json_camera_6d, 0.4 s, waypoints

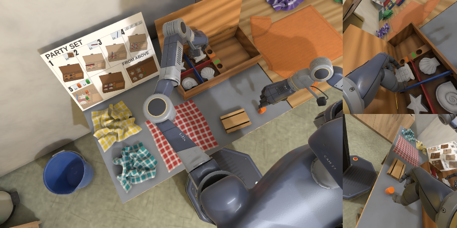R 411 -41 914, 1 32 95, -95 30 -9, 28, tips 15 17 125, 15 77 125, 6 44 74, -10 40 66, -22 39 60. L 119 -278 964, 2 32 95, -84 52 -16, 29, tips 16 -16 124, 15 -75 125, 6 -45 63, -10 -43 56, -22 -42 51. Base. Camera 946, -1 -32 -95
{"right": {"position": [0.411, -0.041, 0.914], "rotation": [0.314, 0.900, -0.304, -0.949, 0.301, -0.088], "gripper": 0.028, "thumb": [0.015, 0.017, 0.125], "index": [0.015, 0.077, 0.125], "middle": [0.006, 0.044, 0.074], "ring": [-0.010, 0.040, 0.066], "little": [-0.022, 0.039, 0.060]}, "left": {"position": [0.119, -0.278, 0.964], "rotation": [0.549, 0.790, -0.274, -0.836, 0.524, -0.162], "gripper": 0.029, "thumb": [0.016, -0.016, 0.124], "index": [0.015, -0.075, 0.125], "middle": [0.006, -0.045, 0.063], "ring": [-0.010, -0.043, 0.056], "little": [-0.022, -0.042, 0.051]}, "base": [0.000, 0.000, 0.000]}

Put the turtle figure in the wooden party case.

{"right": {"position": [0.411, -0.040, 0.914], "rotation": [0.314, 0.899, -0.304, -0.949, 0.302, -0.088], "gripper": 0.027, "thumb": [0.015, 0.017, 0.124], "index": [0.015, 0.077, 0.125], "middle": [0.006, 0.044, 0.075], "ring": [-0.010, 0.040, 0.066], "little": [-0.022, 0.039, 0.060]}, "left": {"position": [0.123, -0.286, 0.991], "rotation": [0.478, 0.832, -0.281, -0.878, 0.456, -0.143], "gripper": 0.014, "thumb": [0.016, -0.032, 0.122], "index": [0.016, -0.061, 0.123], "middle": [0.006, -0.045, 0.063], "ring": [-0.011, -0.043, 0.056], "little": [-0.022, -0.042, 0.051]}, "base": [0.000, 0.000, 0.000]}
